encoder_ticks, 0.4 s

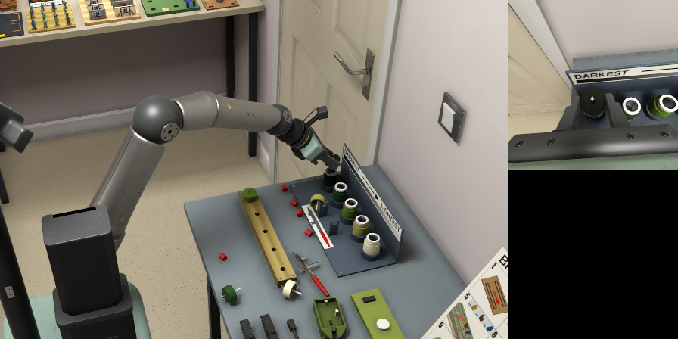R joints 77 26 8 94 -47 23 56, 217 -660 106, 1 -71 -71, -100 -1 -1, 38. Torso joints 336. Base. Camera -1084 -27 1241, 74 -24 -63, -30 -95 1
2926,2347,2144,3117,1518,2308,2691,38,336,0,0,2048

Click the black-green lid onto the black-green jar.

2900,2353,2110,3131,1487,2285,2727,31,336,0,0,2048
